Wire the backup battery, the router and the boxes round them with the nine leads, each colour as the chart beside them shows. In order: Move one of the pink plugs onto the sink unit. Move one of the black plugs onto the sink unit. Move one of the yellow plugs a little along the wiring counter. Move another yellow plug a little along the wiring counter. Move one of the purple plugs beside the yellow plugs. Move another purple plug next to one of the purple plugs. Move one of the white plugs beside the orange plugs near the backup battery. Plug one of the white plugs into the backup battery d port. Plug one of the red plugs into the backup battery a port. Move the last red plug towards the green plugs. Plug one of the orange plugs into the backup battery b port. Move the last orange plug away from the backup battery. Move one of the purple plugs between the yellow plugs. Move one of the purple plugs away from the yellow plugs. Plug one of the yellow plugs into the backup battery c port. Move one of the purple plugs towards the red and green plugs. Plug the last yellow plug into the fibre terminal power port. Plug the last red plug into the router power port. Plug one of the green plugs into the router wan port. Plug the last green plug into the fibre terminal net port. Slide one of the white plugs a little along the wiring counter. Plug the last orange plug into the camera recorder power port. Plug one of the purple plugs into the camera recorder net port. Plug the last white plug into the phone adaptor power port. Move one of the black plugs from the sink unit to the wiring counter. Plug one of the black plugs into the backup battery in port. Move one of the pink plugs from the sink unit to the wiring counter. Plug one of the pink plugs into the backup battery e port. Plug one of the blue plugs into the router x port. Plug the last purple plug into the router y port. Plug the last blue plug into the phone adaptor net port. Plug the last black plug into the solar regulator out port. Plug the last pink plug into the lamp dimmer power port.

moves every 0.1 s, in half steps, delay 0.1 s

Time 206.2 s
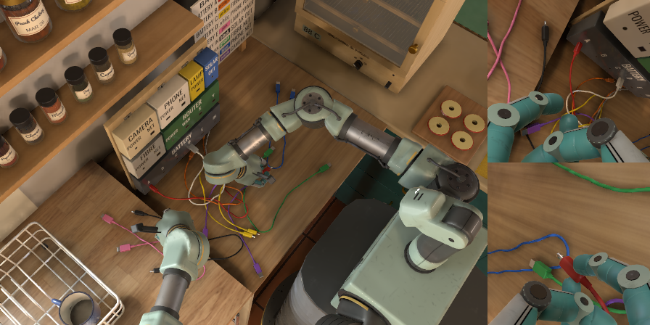C564 R524821401556576532433564463022t500528602i513506646m489509646e550749411 L458785352472577558467436569021t500472600i512493646m488493647e469721250

R565534482500546500500
R559534490500542500500 Lt500499502
R547534497500530500500
R536532499500522500500
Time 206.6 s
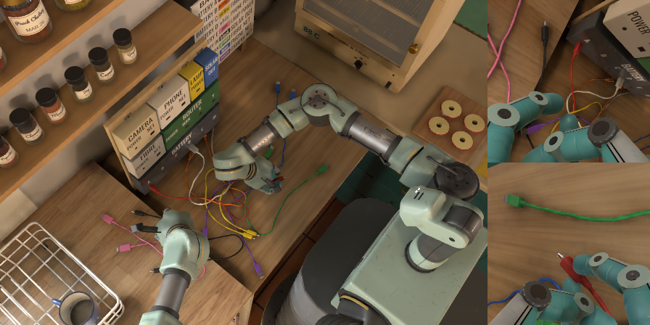C564 R534826398562576518426564480022t500528602i513506646m489509646e556756418 L458785352472577558467436569021t500472602i512493646m488493647e469721250

R523524502 Lt500500498
R514516501 Lt500501498
hold
hold
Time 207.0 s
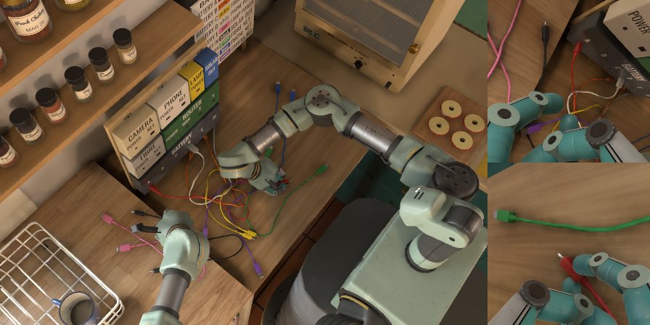C564 R536830398563576515425564484022t500528602i513506646m489509646e558760419 L458785352472577558467436569021t500472600i512493646m488493647e469721250

hold
Lt500500501
hold
Lt500499502
hold
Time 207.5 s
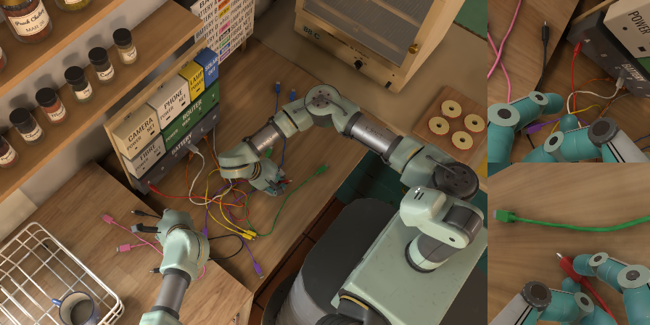C564 R536830398563576515425564484022t500528602i513506646m489509645e558760419 L458785352472577558467436569021t500472601i512493646m488493647e469721250

hold
Ri508505500m492504499 Lt500500498
Ri507504499 Lt500501498
Ri508504499
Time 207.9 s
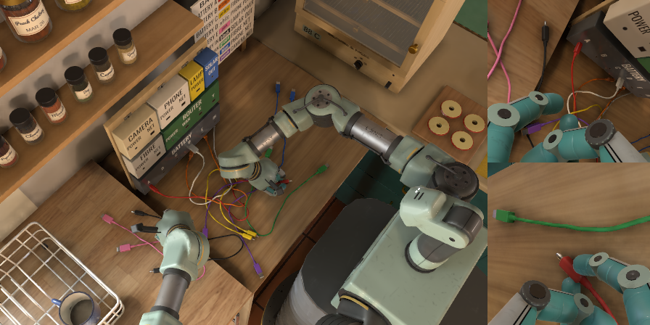C564 R536830398563576515425564484024t500528602i515507646m488510644e558760419 L458785352472577558467436569021t500472601i512493646m488493647e469721250

R503500500i509505500m492506500
Rm491507501
Rt500500499i505504503m491508503 Lt500500501
R503500500
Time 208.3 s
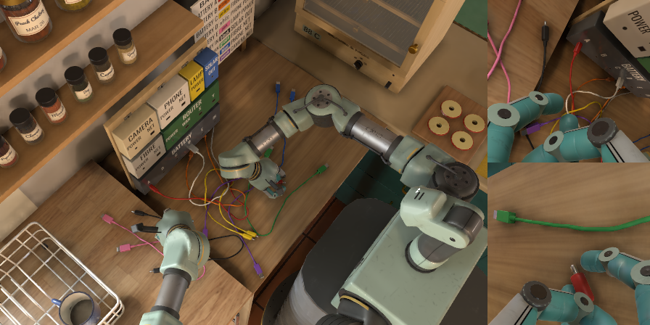C564 R536830398563576515425565484034t500528602i522510644m481512643e558760419 L458785352472577558467436569021t500472600i512493646m488493647e469721250

Lt500499502
Ri494498502m506499502
Rt500500501i491498501m509498501
Rm510499501 Lt500500498
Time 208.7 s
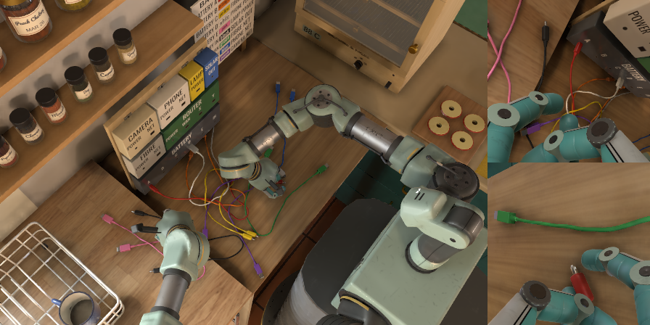C564 R536830398563577515425564484032t500528601i520508647m481512645e558760419 L458785351472577558467436569021t500472602i512493646m488493647e469721250

Ri490500500m510501501
Rt500500501i495502500m505504502 Lt500501498
Ri499505499m500507502
Ri506504498m493505499
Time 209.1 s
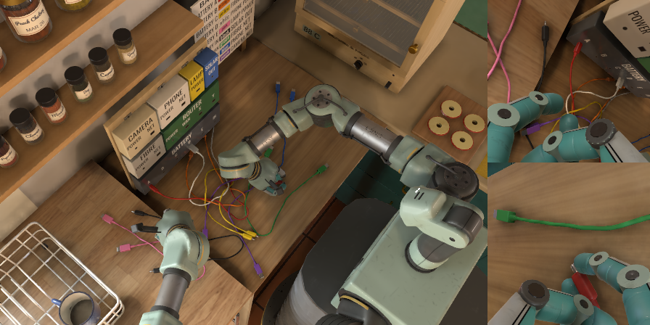C564 R536830398563577515425564484023t500528602i514506648m488509646e558760419 L458785352472577558467436569021t500472600i512493646m488493647e469721250

Ri507504499 Lt500500501
Ri508503499m493505499
Ri509504500m492506500 Lt500499502
Ri508504502m490507502
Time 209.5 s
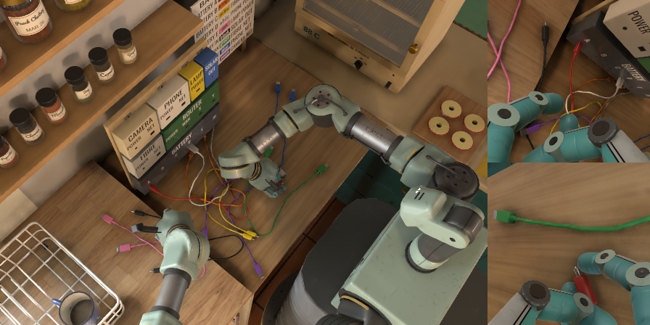C564 R536830398563576515425564484030t500528603i519509645m484511643e558760419 L458785352472577558467436569021t500472601i512493646m488493647e469721250

R503496500i505503503m490508504
R503488500i498501503m494506504 Lt500500498
R503476500498498501500i491499501m501504503 L504498505t500501498
R503460503498494501500i490500501m506501502 L505500522498496501500
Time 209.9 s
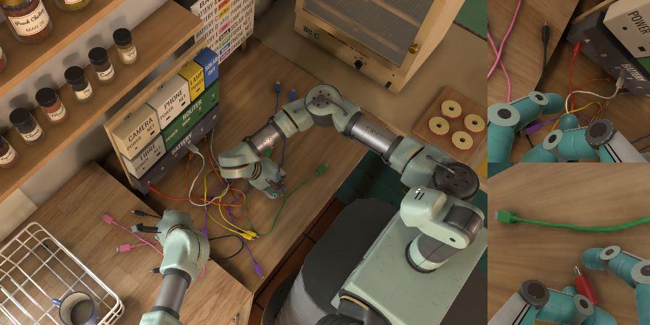C564 R536829398563576515425564484036t500528603i522510647m479514645e558759419 L458785351472577558467436569021t500471601i512493646m488493647e469721250

R504448505498486501500i494498500m509498502 L505504546497494500500
R504448507500476500500i500499500m504495501 L504510580493488498500
R506460508500474500500i503500499m500496500 L504510583t500500501
Rm497497499 L506508560496492498500
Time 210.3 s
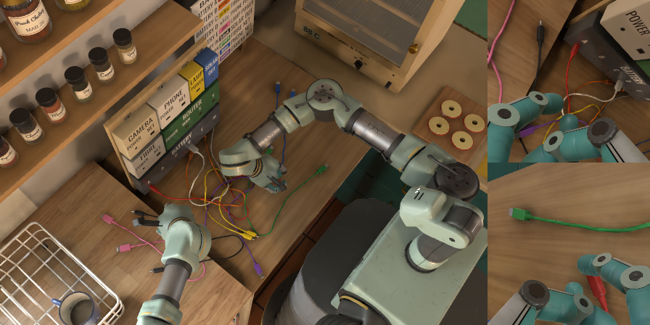C564 R536822399561577519427564477028t500528603i515509647m485513647e558752420 L458786359470578555464437569021t500472600i512493646m488493647e467720262

R503490503 Lt500499502
Ri502501500m498499500
hold
Lt500500498
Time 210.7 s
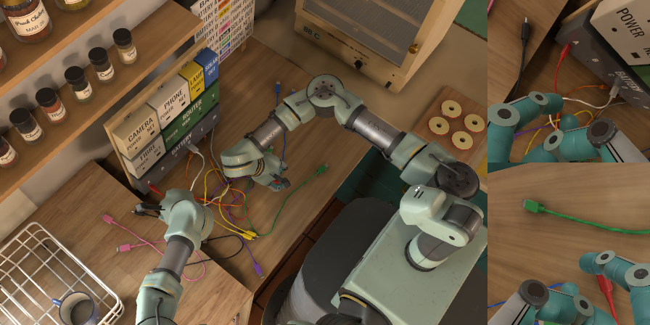C564 R536820399560577523428564473030t500528603i518510646m482511646e558751420 L458787364470579554462438569021t500472602i512493646m488493647e467719266

Lt500501498
L503498503
R503494503500494500500 L504502517499498498500
R504490505500484500500 L504508536497496500500
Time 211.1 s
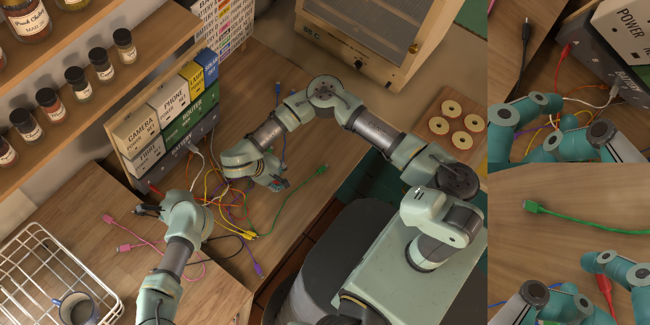C564 R536820399560577523428564473031t500528603i518510647m482511647e558751420 L458787365470579554462438569021t500472600i512493646m488493647e467719267

R502482509500472500500 L504520564495492497500t500500501
R503478513500460500500 L503532591493488495500
R503474516500454500500 L505544608493484495500t500499502
R501474517500450500500 L506554615493482495500
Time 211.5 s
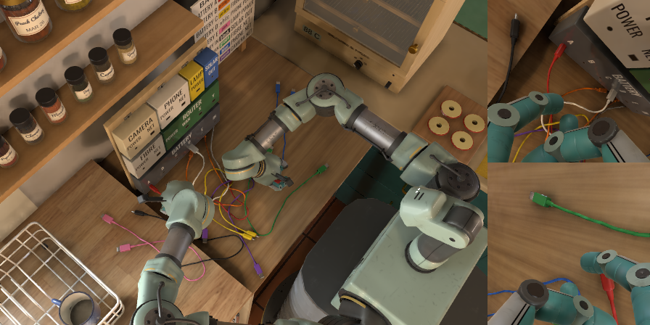C564 R536818401556577532433564462031t500528603i518510647m482511647e557746419 L458791375469581550457441569021t500472601i512493646m488493647e467721282

R504474517500450500500 L505564611492482496500e522538644
R503474516500450500500 L504572604491482495500t500500498
R504476517500450500500 L502582592493484495500
R501476517500450500500 L500590581493484495500t500501498
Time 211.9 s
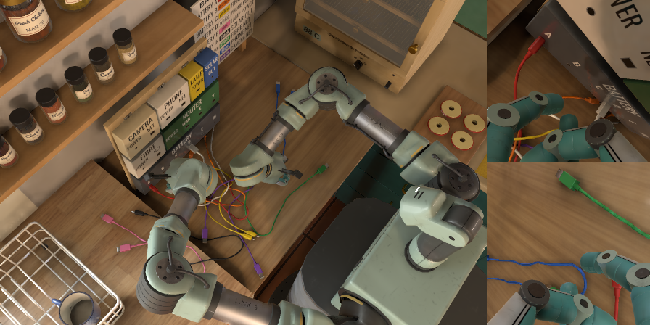C564 R536814404545577546446564445031t500528603i518510647m482511647e558739420 L458802392467584543449446567021t500472601i512493646m488493647e470727304

R500476518500450500500 L499584561495486497500
R500476518500450500500 L499568543495488497500
R501476520500450500500 L501540523t500500501
R501476520500450500500 L502518509
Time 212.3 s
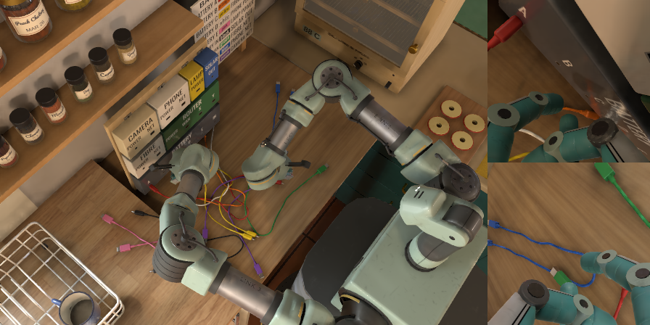C564 R535811408530577556464564432031t500528603i518510647m482511647e560733421 L458815402466587537442450565021t500472600i512493646m488493647e474737316

R501478520500448500500 Lt500499502
R500478518501448502500
R501480520500450500500 L502498499
R500478521500450500500 Lt500500498
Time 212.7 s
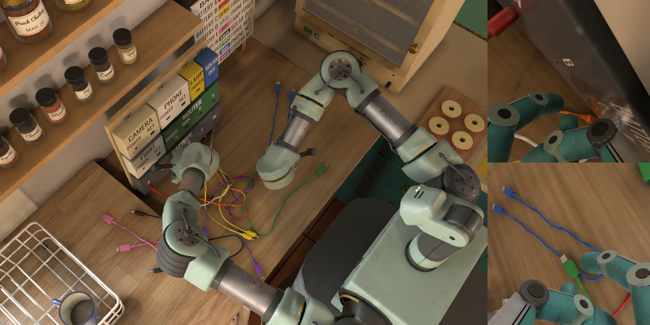C564 R534808411513577563484564425031t500528603i518510647m482511647e564727423 L458817403466587536441450564021t500472602i512493646m488493647e474738316

R498480523500450500500 Lt500501498
R498478523500450500500
R500480521500450500500
R500480521500450500500
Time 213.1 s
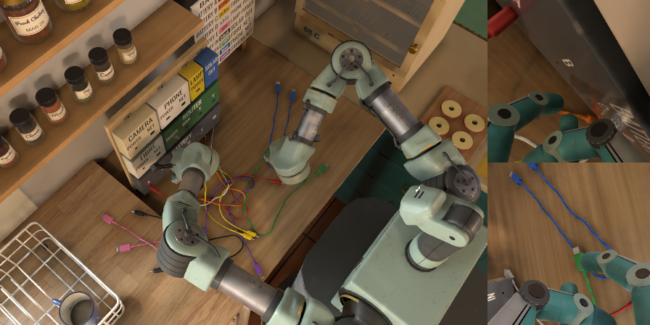C564 R533805415495577564505564423031t500528603i518510647m482511647e571722427 L458817403466587536442450564021t500472600i512493646m488493647e474738316

R500480521500450500500 Lt500500501
R499480524501450502500
R499480524501450502500 Lt500499502
R499480524501448502500
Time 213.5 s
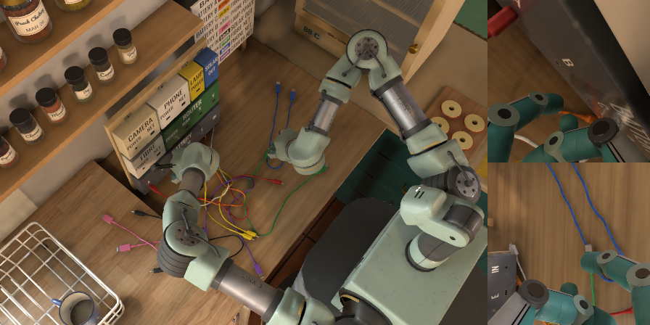C564 R532802419478577560526564428031t500528603i518510647m482511647e581719432 L458817403466587536442450564021t500472601i512493646m488493647e474738316

R498480523500448500500
R498480523500448500500 Lt500500498
R498480523500450500500 Lt500501498
R499480524500450500500
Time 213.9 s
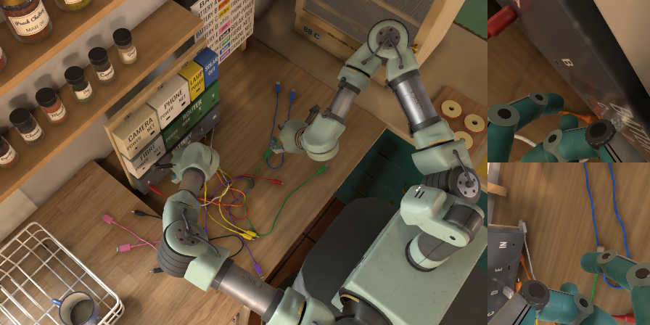C564 R531799423462577551546564438031t500528603i518510647m482511647e596719438 L458817403466587536442450564021t500471601i512493646m488493647e474738316

R499480524500450500500e598506527
R499478524500450500500e601516524
R500478521501450502500e600528523 Lt500500501
R500478521501450502500e602534522
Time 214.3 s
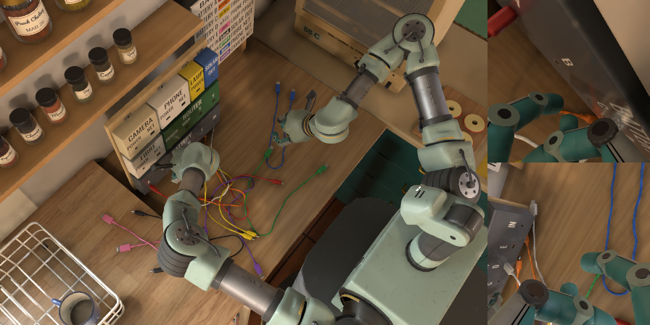C564 R530797427450577539561564453031t500528603i518510647m482511647e612720443 L458817403466587536442450564021t500472600i512493646m488493647e474738316

R500478521501450502500e595538517 Lt500499502
R501478523500450500500e584532510
R500480518500456500500
R499482514500464500500 Lt500500498
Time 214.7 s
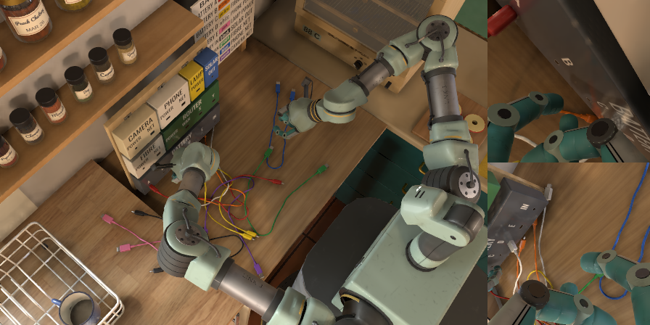C564 R530794430441577524572564472031t500528603i518510647m482511647e626725445 L458817403466587536442450564021t500472602i512493646m488493647e474738316

hold
Lt500501498
R502496499500496500500
hold
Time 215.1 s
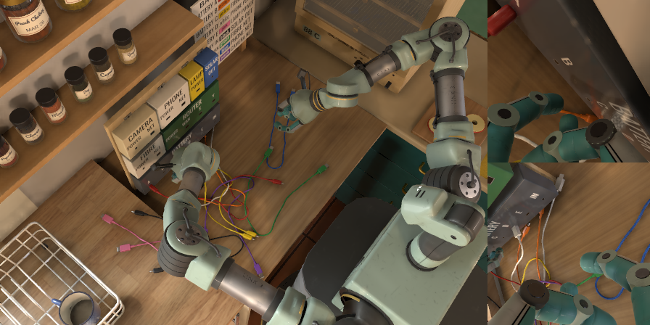C564 R530792431438577516574564481031t500528603i518510647m482511647e629726445 L458817403466587536442450564021t500472600i512493646m488493647e474738316

Lt500500501
hold
Lt500499502
hold
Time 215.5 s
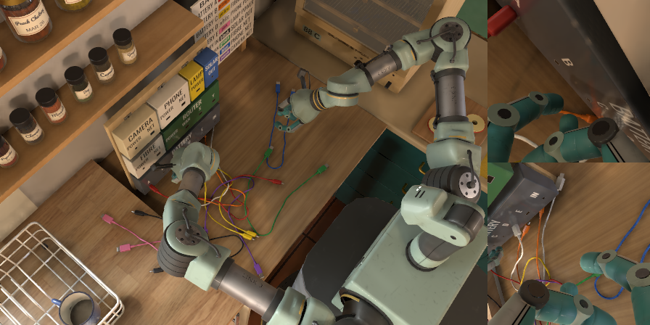C564 R530792432438577516575564481031t500528603i518510647m482511647e630726445 L458817403466587536442450564021t500472601i512493646m488493647e474738316

R498498494 L500498494
Lt500501498
L498496494
R499496496 L499496496
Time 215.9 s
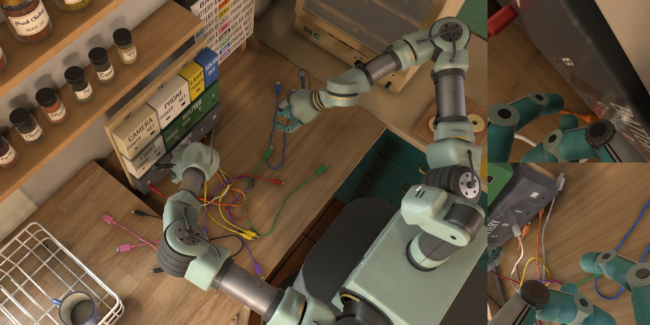C564 R530792431438577516575564481031t500528603i518510647m482511647e629726445 L458817403466587536442450564021t500472601i512493646m488493647e474738316

hold
hold
Lt500500501
Lt500499501i496502500m503502500
Lt500499502
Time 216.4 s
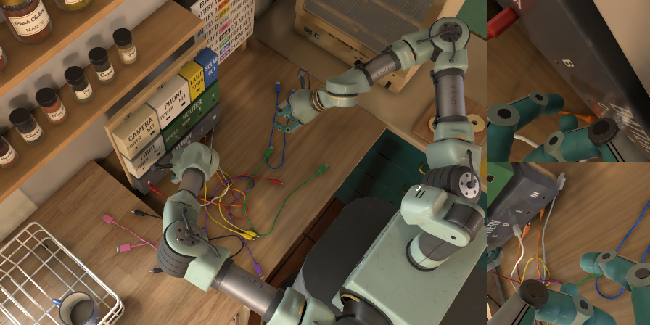C564 R530792431438577516575564481031t500528603i518510647m482511647e629726445 L458817403466587536442450564020t500472601i512493646m488494647e474738316

Li497502500
hold
Lt500500498
Lt500501498
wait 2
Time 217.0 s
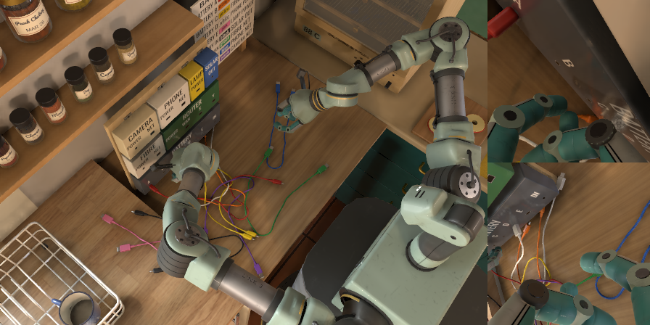C564 R530792431438577516575564481031t500528603i518510647m482511647e629726445 L458817403466587536442450564016t500472600i509495646m491495647e474738316

hold
Lt500500501
Lt500499501
Lt500499502
hold
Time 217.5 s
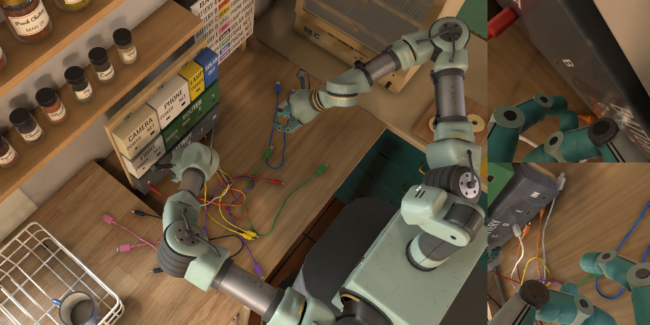C564 R530792431438577516575564481031t500528603i518510647m482511647e629726445 L458817403466587536442450564016t500472601i509495646m491495647e474738316

hold
L503502497504506502500t500501499
L506508500507514505500t500501500
L511516504512526508500
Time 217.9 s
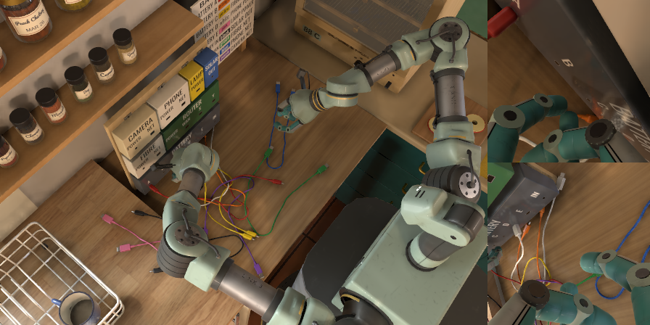C564 R530792431438577516575564481031t500528603i518510647m482511647e629726445 L458817403466586538444449565016t500472601i509495646m491495647e473738315

L515522506516534510500t500501499
L516526507519540510500
L518528509519542510500t500500498
L515532506516536507500
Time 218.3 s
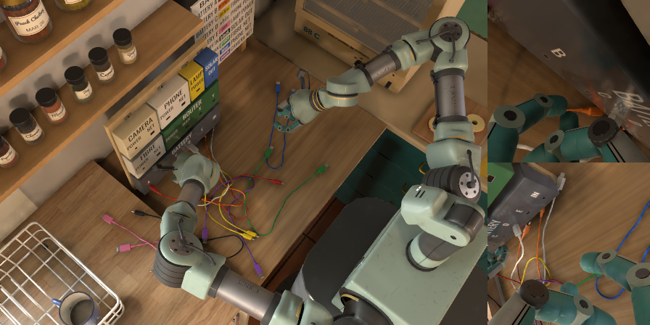C564 R530792431438577516575564481031t500528603i518510647m482511647e629726445 L460821405471580552460440570015t500473600i509495646m491495647e471744311

L511538504512526505500e494540487
L507540499t500499500e499536496
L503538497504506502500
L503530497t500501498
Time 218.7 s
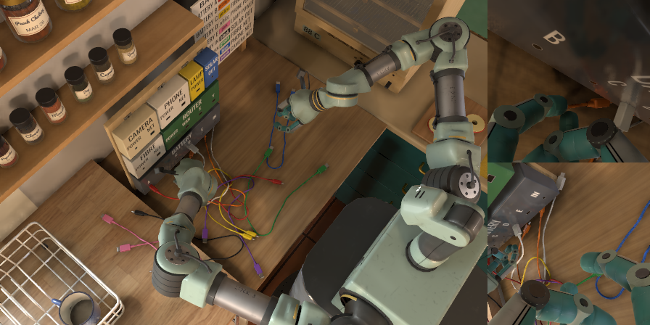C564 R530792431438577516575564481031t500528603i518510647m482511647e629726445 L462827406475577559470436570016t500472600i509495646m491495647e470750309

L502520499t500501499
L500510497
Lt500500499
hold
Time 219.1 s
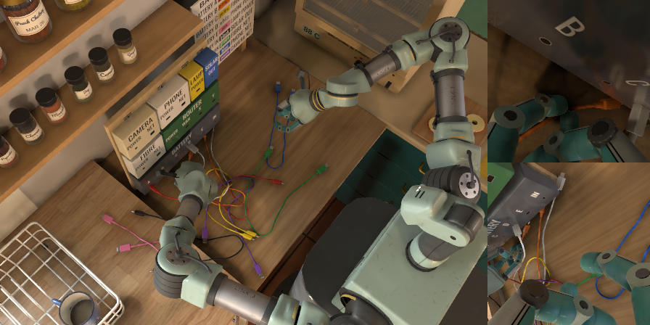C564 R530792431438577516575564481031t500528603i518510647m482511647e629726445 L462830406475576560470435570015t500473599i509495646m491496646e470752309

Lt500500499i500499501
Lt500500501
Li499499501
Lt500499502i492504496m507503496
hold
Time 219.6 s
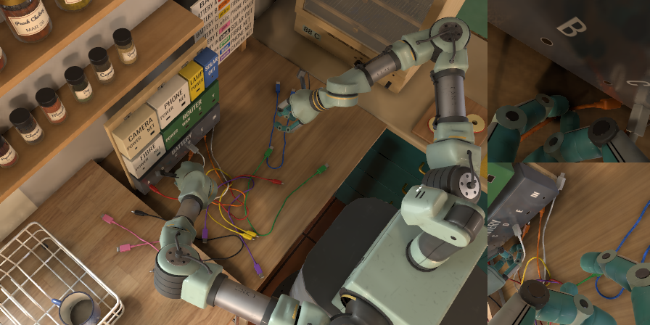C564 R530792431438577516575564481031t500528603i518510647m482511647e629726445 L461830406475576559470436570013t500473599i507496646m492497646e470752309

Lt500500499m507503496
L503498497t500501499i495502497m506502497
hold
Lt500501499
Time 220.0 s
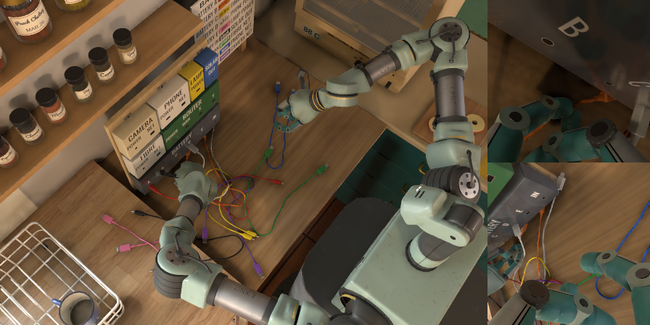C564 R530792431438577516575564481031t500528603i518510647m482511647e629726445 L462830406475576559470436570010t500473598i505499645m494499644e470752309

hold
hold
Lt500499501
hold
Lt500499502
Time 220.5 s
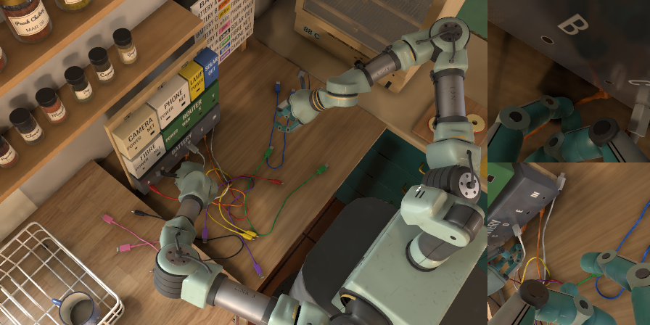C564 R530792431438577516575564481031t500528603i518510647m482511647e629726445 L462831406475576559470436570010t500473598i505499645m494499644e470752309

hold
Lt500501499
Lt500501499
Lt500501499
L501496489t500500499
L503496479
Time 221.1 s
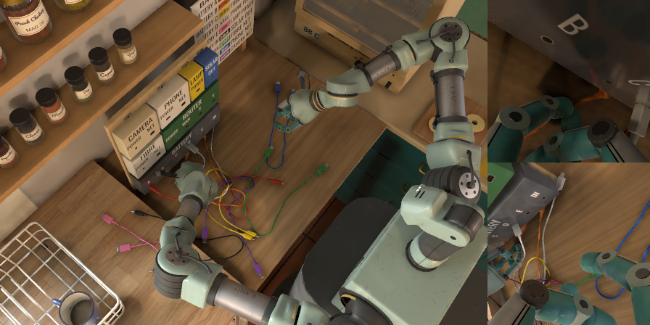C564 R530792431438577516575564481031t500528603i518510647m482511647e629726445 L462830406475576559470436570009t500473598i505499645m494499644e470752309

L504496465
L507496455t500500501
L507496450
L512496448500502500500t500499502
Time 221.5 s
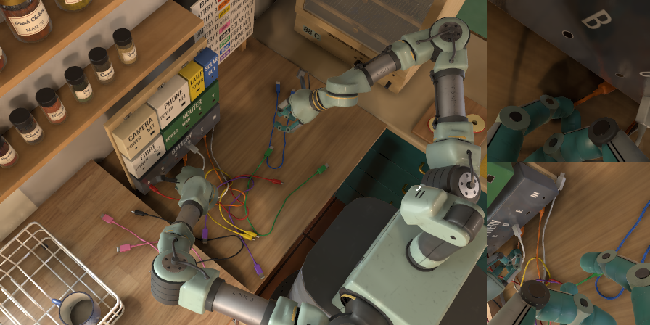C564 R530792431438577516575564481031t500528603i518510647m482511647e629726445 L462830400475576559470435570009t500473598i505499645m494499644e468752303

L514496449
L519498451t500500499
L518498456t500501499
L514498464
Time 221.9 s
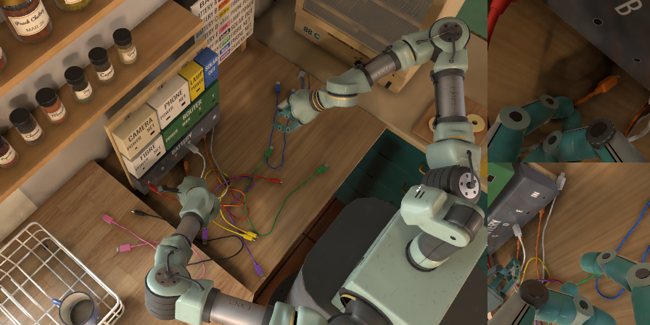C564 R530792431438577516575564481031t500528603i518510647m482511647e629726445 L465830393476576560471436571010t500473598i505499645m494499644e466752297

L509498477t500501499
hold
Lt500499500
Lt500499501
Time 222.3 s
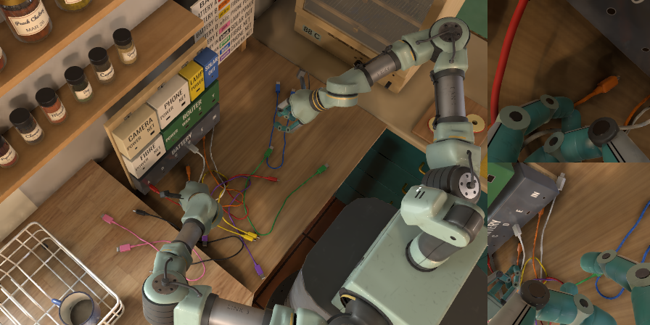C564 R530792431438577516575564481031t500528603i518510647m482511647e629726445 L466830391476576560471436571009t500473597i505499645m494499644e465752294

hold
Lt500500502
hold
Lt500501499
Li503496501m496495502
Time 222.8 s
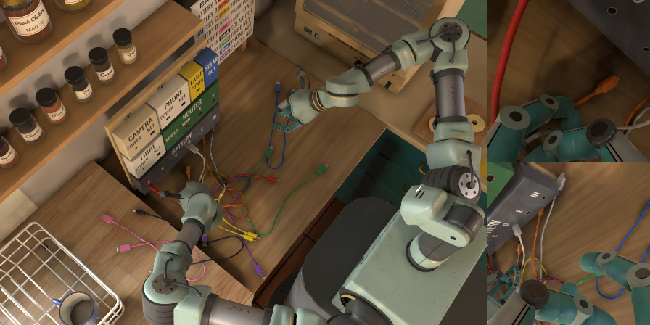C564 R530792431438577516575564481031t500528603i518510647m482511647e629726445 L466830390476577560470436571010t500473600i505499645m494499644e465752294

hold
Lt500500499i504496501m495495502
Li505496501m496497501
Lm497497501
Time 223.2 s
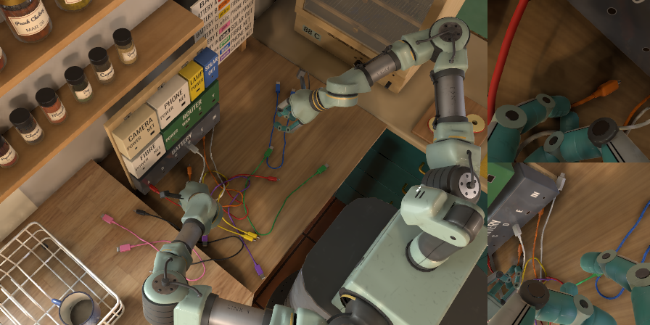C564 R530792431438577516575564481031t500528603i518510647m482511647e629726445 L466830391476577560470436571015t500473598i508497645m491495646e465752294

Lt500500501m495496501
Lt500499502m495495502
Lt500499502m494494503
Lt500499502
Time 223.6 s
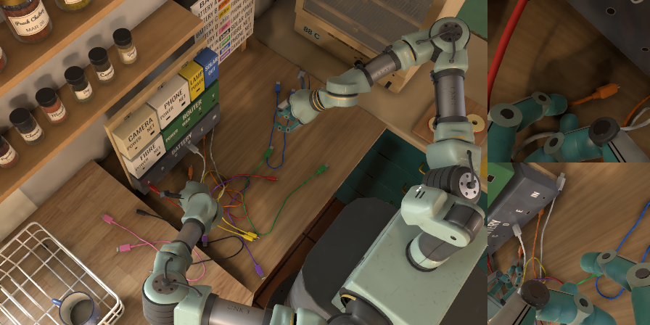C564 R530792431438577516575564481031t500528603i518510647m482511647e629726445 L466830391476576560470436571019t500473599i510495645m488494646e465752294

Li501498501m497495502
Lt500501498m498495502
Lt500501499m499495502
Lt500501499m500496502
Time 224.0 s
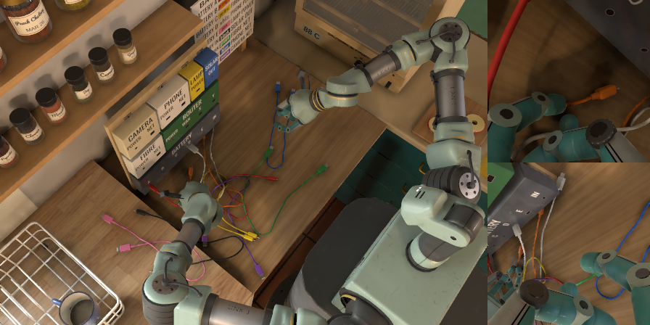C564 R530792431438577516575564481031t500528603i518510647m482511647e629726445 L466830391475576560470435570019t500473598i511494646m488493646e465752294

Lt500500499m501496502
L500500497t500499501m500496502
L500500503498506501500e503494513
L499496511498514501500t500499502m498496501e504488517
L498494525498526501500t500500502e506474526
